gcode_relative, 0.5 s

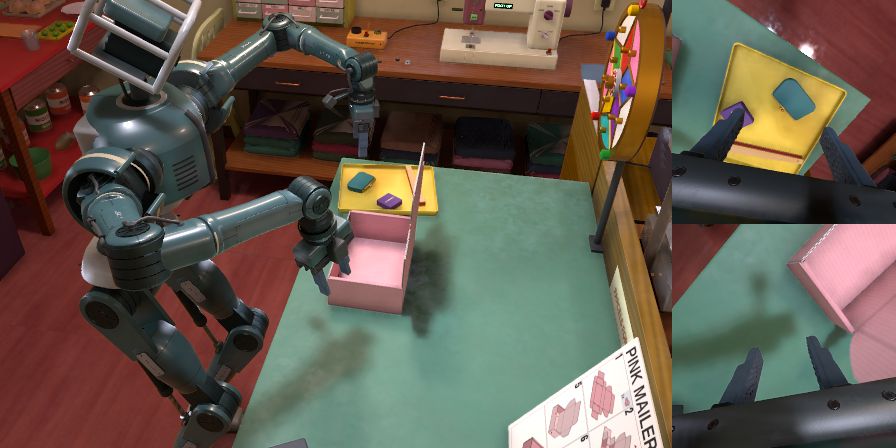R 475 -213 1022, 18 14 -97, 50 84 21, 50. L 437 327 1012, 0 1 -100, -30 95 1, 85. Base. Camera 658 -1124 1848, -15 78 -60, 98 19 -1

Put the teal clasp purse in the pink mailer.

T2 G91 G1 X1.4 Y9.8 Z-28.4 A-0.2 B-0.5 C19.5 S82.7
